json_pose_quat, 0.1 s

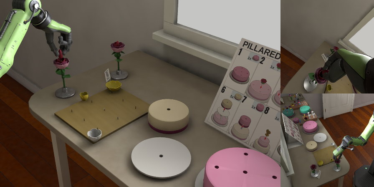R 508 -207 175, 0 -1 -100, 98 -20 0, 7, tips 15 34 124, 24 56 125, 7 57 125, -10 42 57. Base. Camera -314 -1122 734, 70 48 -52, 57 -82 0
{"arm": {"position": [0.508, -0.207, 0.175], "rotation": [0.001, 0.773, 0.634, -0.004], "gripper": 0.007, "thumb": [0.015, 0.034, 0.124], "index": [0.024, 0.056, 0.125], "middle": [0.007, 0.057, 0.125], "ring": [-0.010, 0.042, 0.057]}, "base": [0.000, 0.000, 0.000]}

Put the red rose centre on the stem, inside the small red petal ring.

{"arm": {"position": [0.508, -0.207, 0.170], "rotation": [0.003, 0.769, 0.639, -0.010], "gripper": 0.000, "thumb": [0.016, 0.041, 0.122], "index": [0.023, 0.053, 0.124], "middle": [0.006, 0.053, 0.123]}}
